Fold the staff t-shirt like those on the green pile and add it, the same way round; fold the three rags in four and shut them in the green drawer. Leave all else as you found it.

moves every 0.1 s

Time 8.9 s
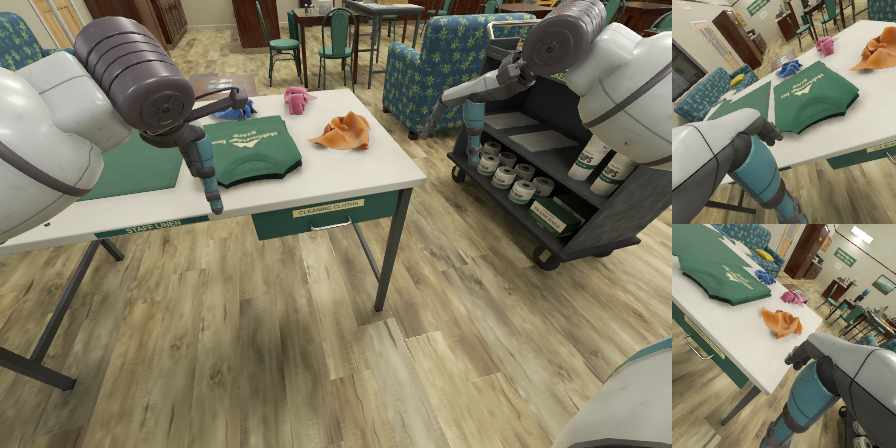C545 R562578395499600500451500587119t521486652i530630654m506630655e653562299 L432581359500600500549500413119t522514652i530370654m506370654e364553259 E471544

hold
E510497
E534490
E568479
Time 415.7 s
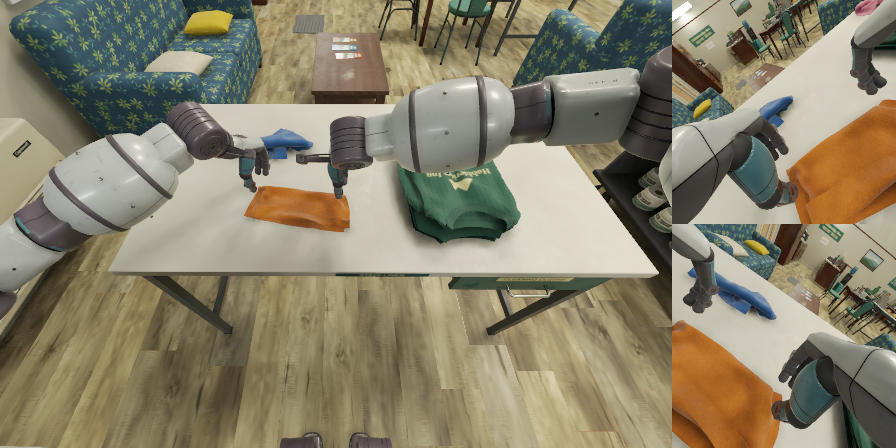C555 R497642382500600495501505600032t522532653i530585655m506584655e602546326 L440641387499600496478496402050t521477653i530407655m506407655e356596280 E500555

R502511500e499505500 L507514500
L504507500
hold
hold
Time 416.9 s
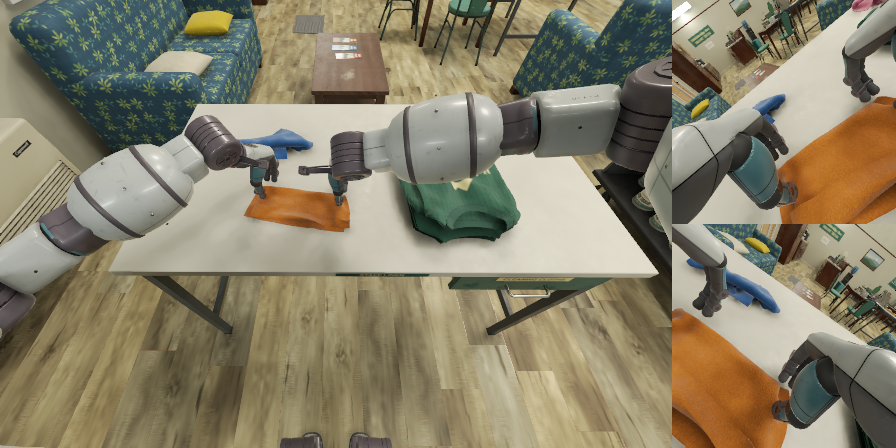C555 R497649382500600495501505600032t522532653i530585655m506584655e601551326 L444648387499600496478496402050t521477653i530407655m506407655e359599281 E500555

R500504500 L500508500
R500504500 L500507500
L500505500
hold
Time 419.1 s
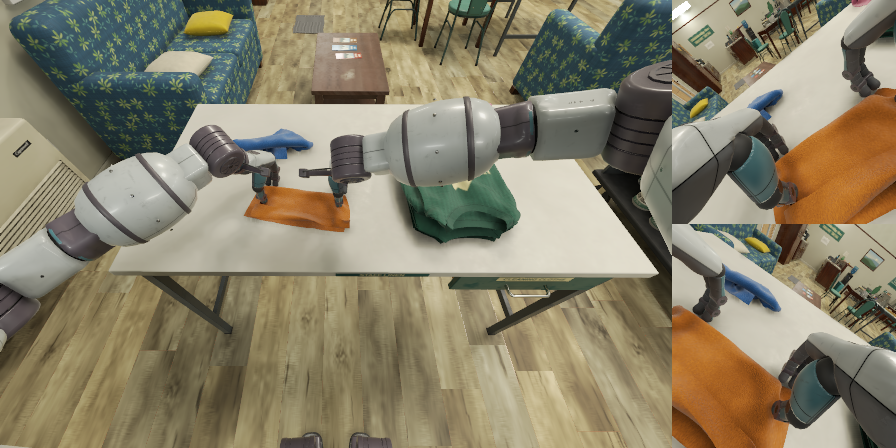C555 R497651382500600495501505600032t522532653i530585655m506584655e601552326 L444652387499600496478496402050t521477653i530407655m506407655e360601280 E500555

L500501500
L500502500
hold
L500501500
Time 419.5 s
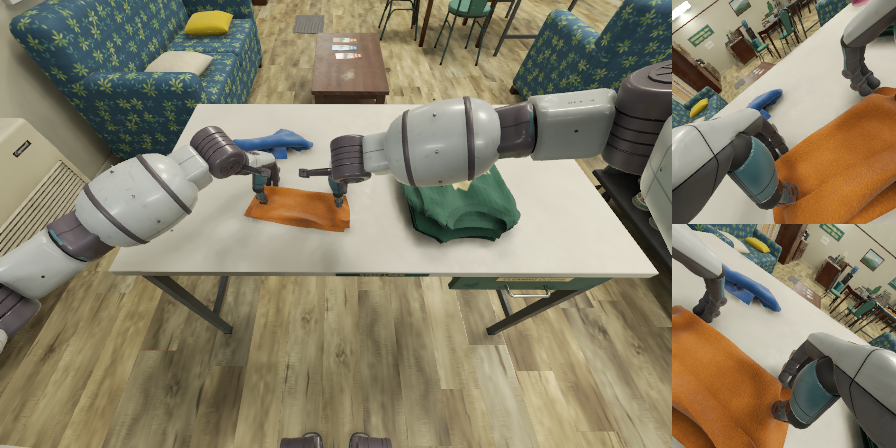C555 R497651382500600495501505600032t522532653i530585655m506584655e601552326 L444653387499600496478496402050t521477653i530407655m506407655e360601280 E500555

hold
L500501500
L500501500
L500502500
hold
L500500500
hold
L500500500
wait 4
R500501500
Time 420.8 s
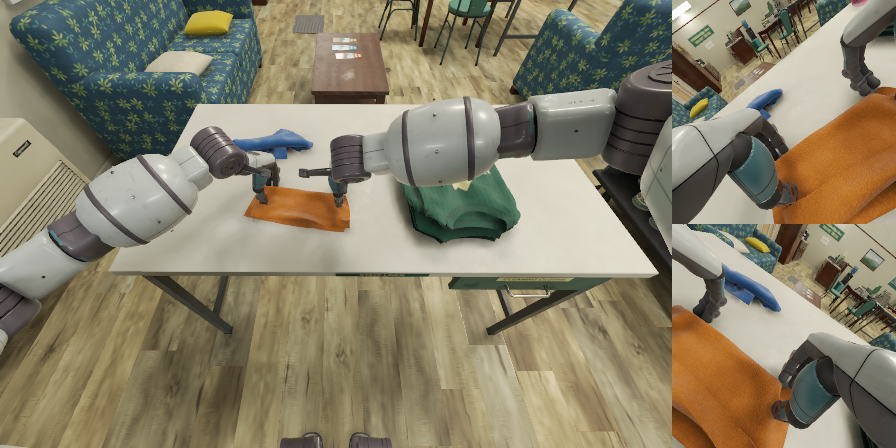C555 R497651382500600495501505600032t522532653i530585655m506584655e601552326 L444653387499600496478496402050t521477653i530407655m506407655e360602280 E500555

hold
R500501500
R500501500
R500502500
hold
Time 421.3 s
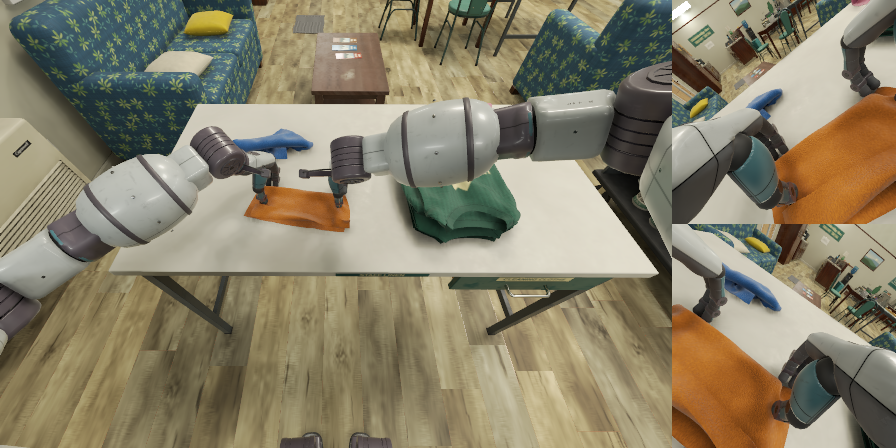C555 R497651382500600495501505600032t522532653i530585655m506584655e601552326 L444653387499600496478496402050t521477653i530407655m506407655e360601280 E500555

R500501500
R500501500
hold
R500501500
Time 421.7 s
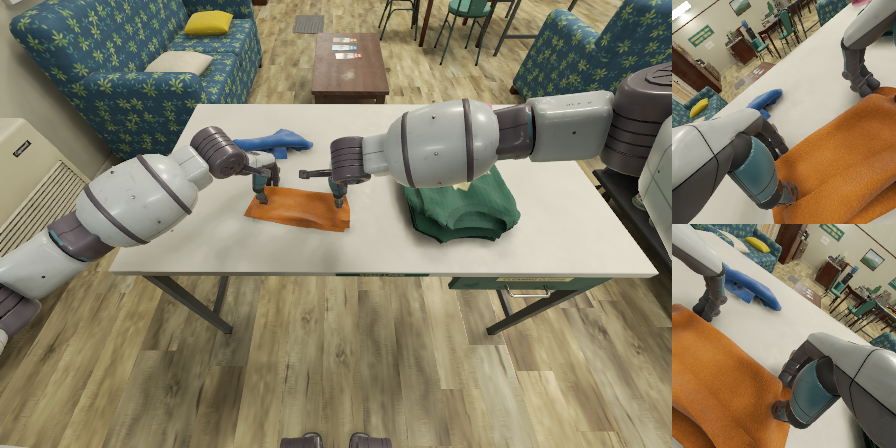C555 R497652382500600495501505600032t522532653i530585655m506584655e601552326 L444653387499600496478496402050t521477653i530407655m506407655e360601280 E500555

R500502500
hold
R500501499
R500501499
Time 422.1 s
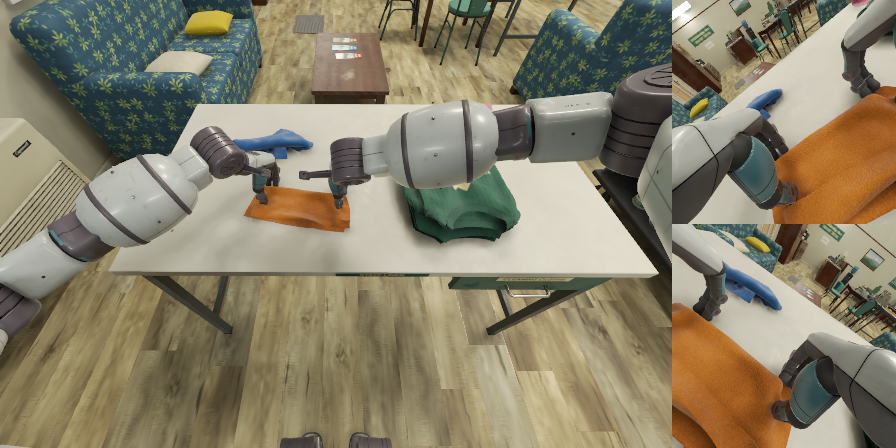C555 R497652382500600495501505600032t522532653i530585655m506584655e601553326 L444653387499600496478496402050t521477653i530407655m506407655e360601280 E500555

R500502500
hold
R500500500
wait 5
R500500501t500503500i500497500m500496500 L500499501t500495500i500504500m500504500
R500499503t500505500i500496500m500495500 L501499503t500494500i500506500m500505500
R500499503i500496500m500495500 L501499503t500494500m500505500
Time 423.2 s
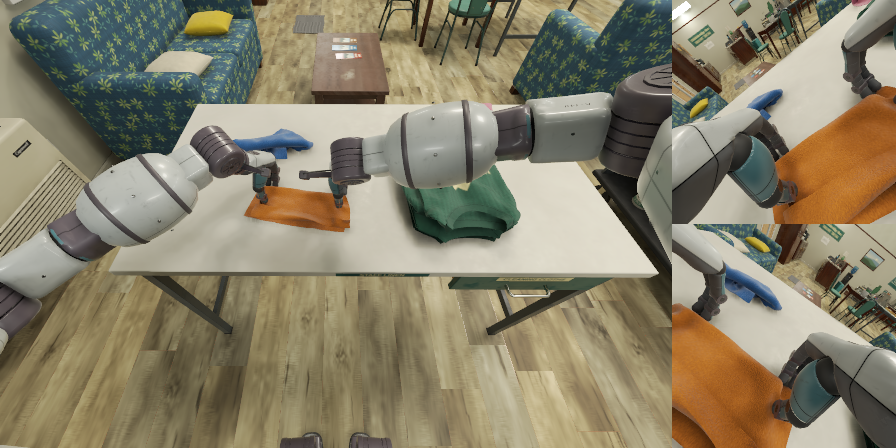C555 R497652383500600495501505600027t522534653i530582654m506581655e601553326 L444653388499600496478496402043t521474653i530410655m506410655e360601280 E500555

R500500503t500504500i500495500m500495500 L501500503t500495500i500506500m500505500
R500500503t500504500i500496500m500495500 L500501503t500496500i500506500m500505500
R500500503i500495500m500495500 L500501503t500496500i500506500m500505500
R500500503t500504500i500495500m500494500 L500500503t500496500i500506500m500505500
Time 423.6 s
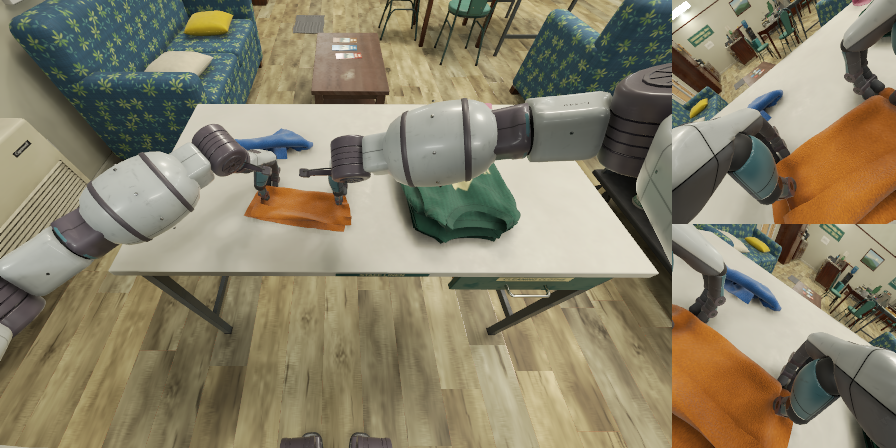C555 R497652384500600495501505600017t522538653i530577655m506575655e600553326 L444653389499600496478496402032t521469653i530417655m506416655e361602281 E500555

R500500503t499504500i500495500m500494500 L501500503t500496500i500506500m500505500
R500500503t499504500i500495500m500494500 L501500503t500496500i500506500m500505500
R500501503t500505500i500495500m500494500 L501500503t500495500i500506500m500505500
R500501503t500505500i500494500m500494500 L501500503t500495500i500506500m500505500
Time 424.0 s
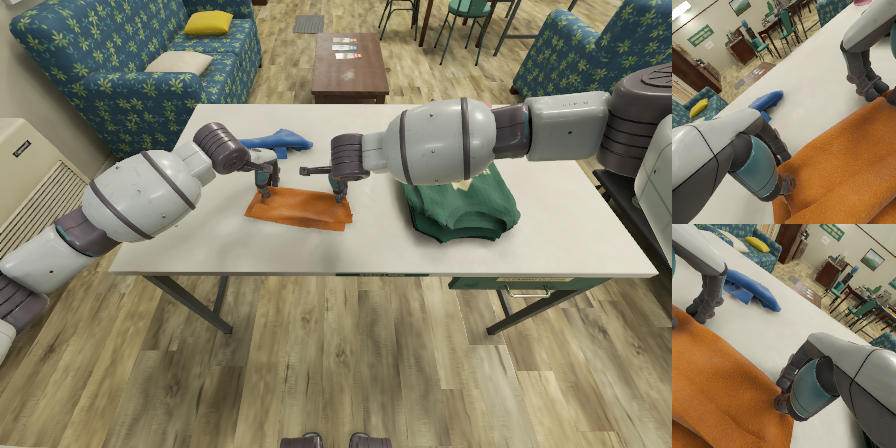C555 R497652385500600495501505600008t521542654i530572655m506568655e600553326 L445653391499600496478496402020t521464653i530424655m506422655e362602282 E500555

R500500503t500506500i500493500m500494500 Lt500495500i500506500m500505500
Rt500506499i500493499m500494499 L500500503t500495500i500506500m500506500
Rt500506499i500492499 L500500503t500495500i500507500m500506500
Rt500506500i500493499 L501500503t500495500i500507500m500506500
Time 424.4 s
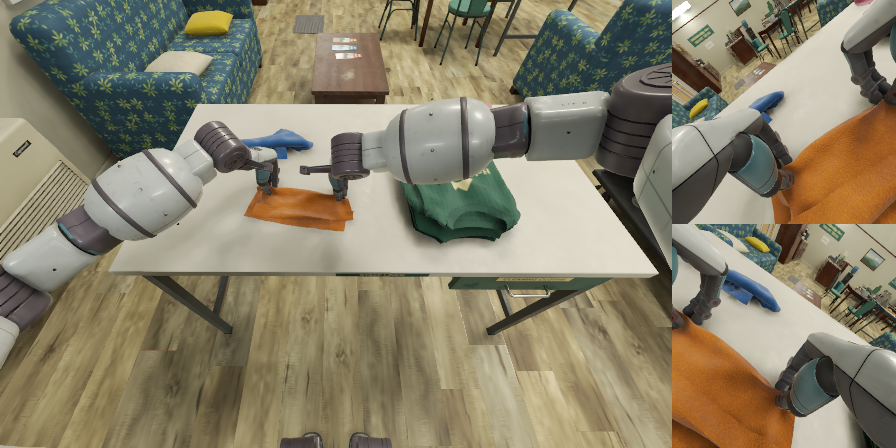C555 R497652386500600495501505600000t521546654i530566655m506562655e600553326 L445653392499600496478496402007t522458653i530431655m506429655e363602283 E500555

Rt500504500 L501501503t500495500i500507499m500506500
Rt501509498i500493498m500496499 L501500503t500495500i500506499m500506500
Rt501516495i499488496m501494498 L501500503t500494500m500506500
Rt502521493i499484494m501493497 Lt500493499m500506499
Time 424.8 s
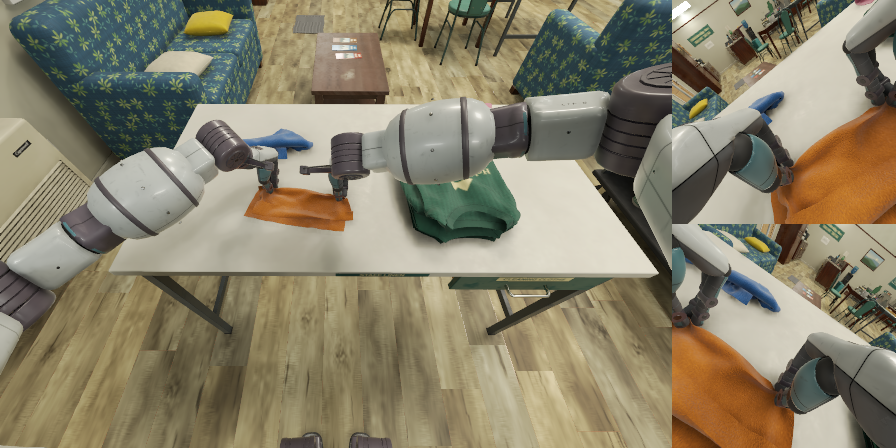C555 R497652386500600495501505600000t522546655i530565656m505561655e600553326 L445653393499600496478496402000t522456654i530437655m506435655e364602283 E500555

Lt500493498i499505498m500502498
Lt501486496i499509497m500505498
Rt501521492 Lt502480493i499512495m500506496
Lt502477492i499513495m501507497
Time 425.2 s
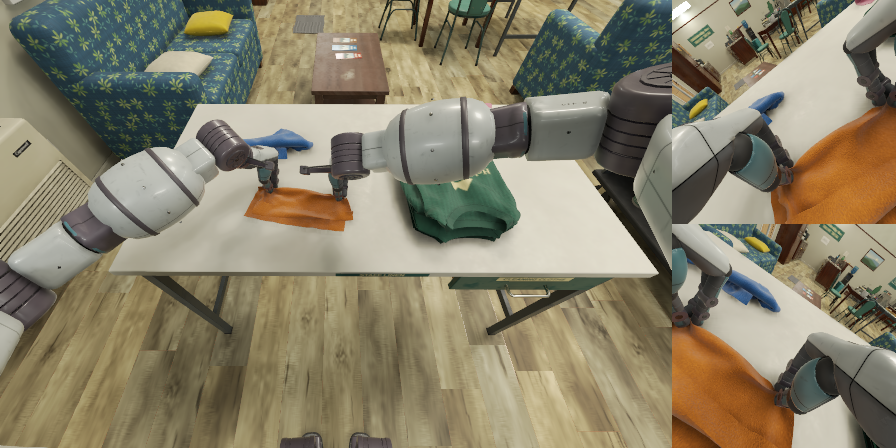C555 R497652386500600495501505600000t522546654i530564655m506561655e600553326 L445653393499600496478496402000t521455654i530437655m505438654e364602284 E500555

hold
hold
Lm500506497
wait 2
R500494498501500500500 L500493499
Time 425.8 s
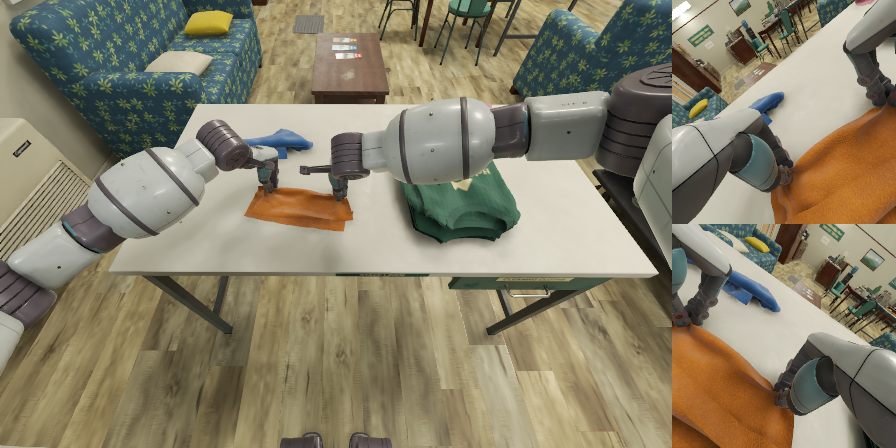C555 R497652386500600495501505600000t522546654i530564655m506560655e600553326 L445653393499600496478496402000t521455654i529437655m506438654e364602283 E500555

R500487497 L499485497501499500500
R500479495502499500500e505487499 L499477494502499499500
R500475493503498500500e507485498 L499473491503499499500
R499472491504498500500e508485497 L499471489503498499500
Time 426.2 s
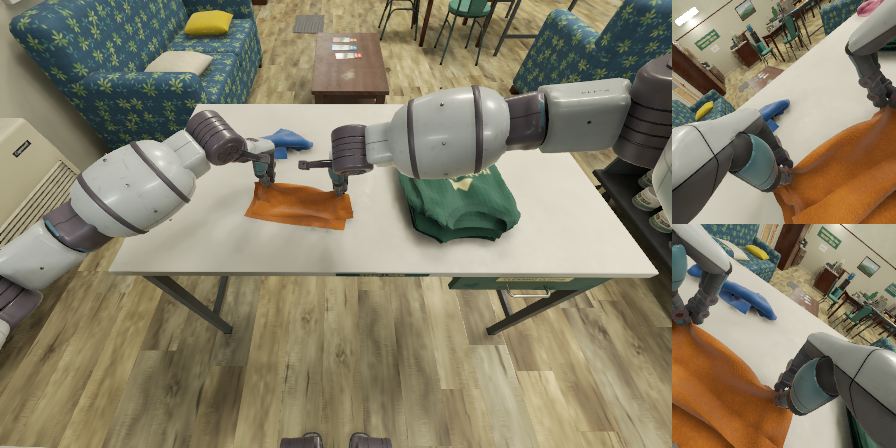C555 R497643383500600499499501600000t522546654i530564655m506560655e602549326 L445643390500600500480500402000t520455654i529437655m506438654e361600282 E500555

R499473490504498500500e510487496 L498471488503498499500
R499474488504497500500e510487496 L499473486504498499500
R500475486504497500500e511487495 L498474483505498499500
R500474485505497500500e510488495 L499475481505498499500
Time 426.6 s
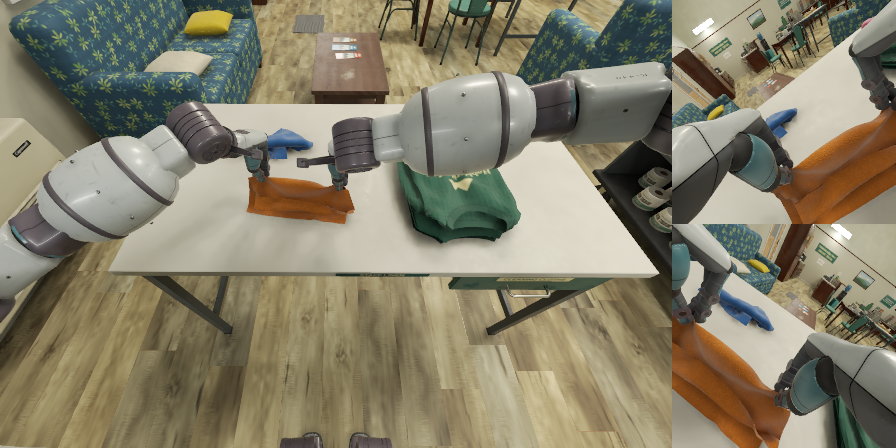C555 R497631378500600506495494600000t522546654i530564655m506560655e607543324 L444631384501600507483507402000t520455654i529437655m506438654e355597278 E500555

R500474485505497501500e510488494 L498475481505498500500
R500476485504497500500e509489495 L499476481504498500500
R500473488505497500500e508487495 L499474484504499499500
R500474490503498500500e506485496 L499474486503499499500
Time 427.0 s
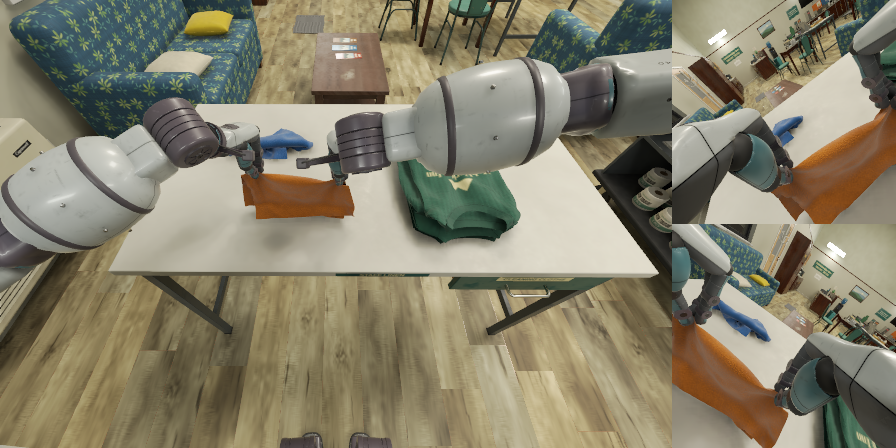C555 R497620373499599514491486599000t522546654i530564655m506560655e611538321 L444620377502599514485514402000t520455654i529437655m506438654e350593273 E500555

R500473492 L499473488
R499474494 L500474489
R500478495 L500478492
R500483497 L500484494
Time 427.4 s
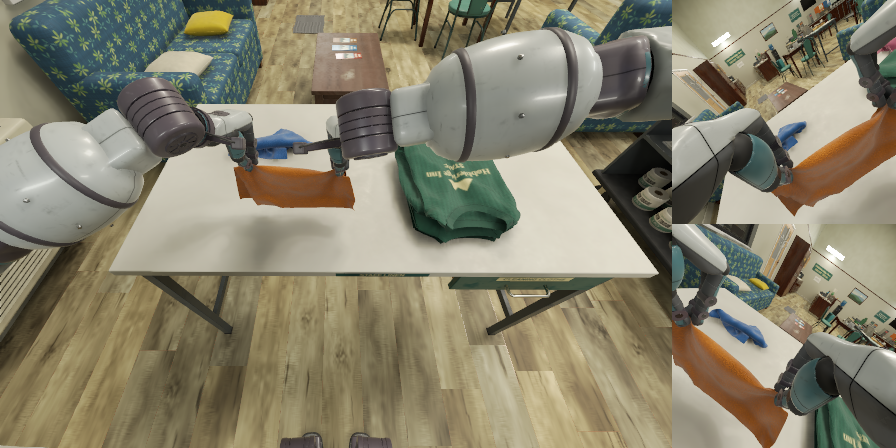C555 R497610370499599514490486599000t522546654i530564655m506560655e613532320 L444610373502599514486515402000t520455654i529437655m506438654e348589273 E500555

R500489498e501491499 L500488497
R500494499
L500498500
hold
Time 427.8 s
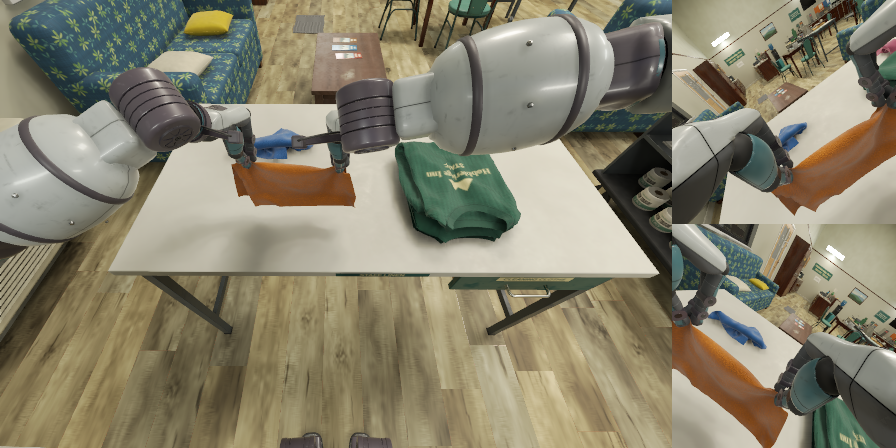C555 R497607369499599514490486599000t522546654i530564655m506560655e613530319 L444607372502599514486514402000t520455654i529437655m506438654e348588274 E500555

hold
hold
hold
hold
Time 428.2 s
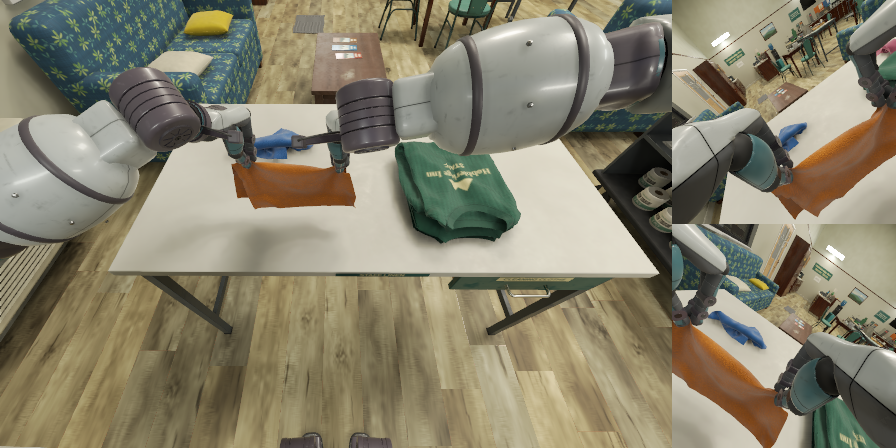C555 R497607369499599514490486599000t522546654i530564655m506560655e613530319 L444607372502599514486514402000t520455654i529437655m506438654e348588274 E500555

hold
hold
hold
hold
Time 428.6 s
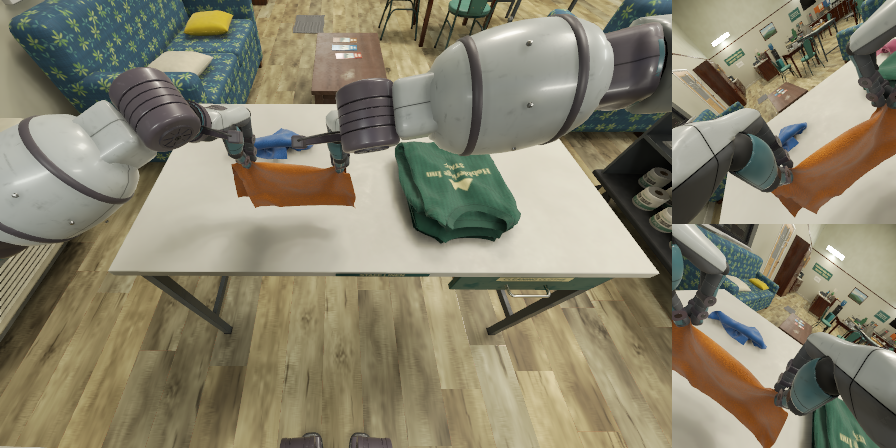C555 R497607369499599514490486599000t522546654i530564655m506560655e613530319 L444607372502599514486514402000t520455654i529437655m506438654e348588274 E500555

hold
L500501499e498496499
R500503498 L500503496
R500507495 L500507492
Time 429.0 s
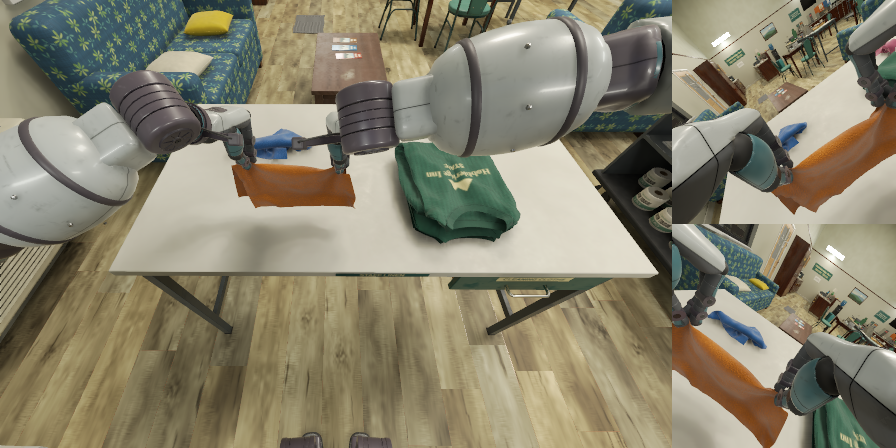C555 R497608369499599514490486599000t522546654i530564655m506560655e613530320 L444608371502599514486514402000t520455654i529437655m506438654e347587273 E500555

R500514492 L500514488
R500517493 L500517488
R500521496 L500520492
R500522500e498511502 L500523498499501500500
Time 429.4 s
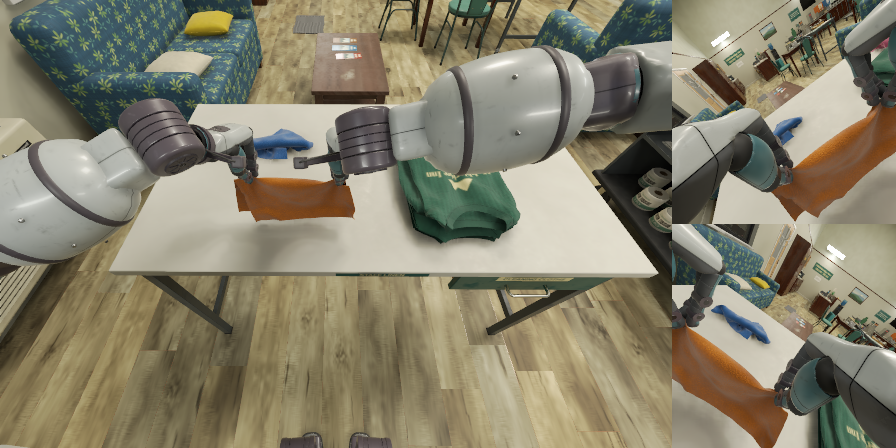C555 R497616367499599514490486599000t522546654i530564655m506560655e613535320 L444616367502599514486514402000t520455654i529437655m506438654e346589269 E500555

R500523505e496510503 L500523504
R500522508e498512502 L500522508
R500522509e497512502 L500522510
R501520511499500500500e496510502 L500520511499500500500
